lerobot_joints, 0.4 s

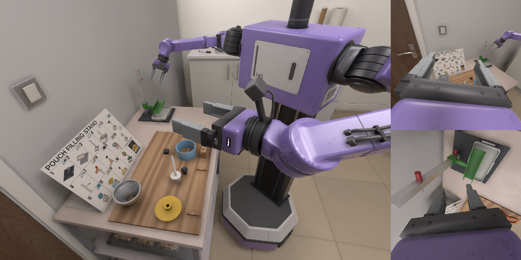R joints 106 132 75 98 73 72 57, 277 -699 249, 50 -7 -86, -79 37 -49, 49. L joints 129 54 44 107 47 -41 67, 545 80 488, 27 -96 -7, -96 -26 -14, 94. Torso joints 832. Base. Camera 733 351 710, -45 -65 -62, -79 61 -6
{"right_j1.pos": 106.0, "right_j2.pos": 132.1, "right_j3.pos": 75.1, "right_j4.pos": 98.0, "right_j5.pos": 73.2, "right_j6.pos": 71.9, "right_j7.pos": 56.5, "right_grip.pos": 52, "left_j1.pos": 128.6, "left_j2.pos": 54.3, "left_j3.pos": 44.0, "left_j4.pos": 106.9, "left_j5.pos": 47.3, "left_j6.pos": -41.2, "left_j7.pos": 67.1, "left_grip.pos": 100, "t1.pos": 832.3, "forward.pos": 0.0, "left.pos": 0.0, "turn_left.pos": 0.0}

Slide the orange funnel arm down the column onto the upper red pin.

{"right_j1.pos": 98.2, "right_j2.pos": 131.0, "right_j3.pos": 68.5, "right_j4.pos": 118.1, "right_j5.pos": 51.3, "right_j6.pos": 67.3, "right_j7.pos": 73.4, "right_grip.pos": 52, "left_j1.pos": 128.6, "left_j2.pos": 54.3, "left_j3.pos": 44.0, "left_j4.pos": 106.9, "left_j5.pos": 47.3, "left_j6.pos": -41.2, "left_j7.pos": 67.1, "left_grip.pos": 100, "t1.pos": 832.4, "forward.pos": 0.0, "left.pos": 0.0, "turn_left.pos": 0.0}
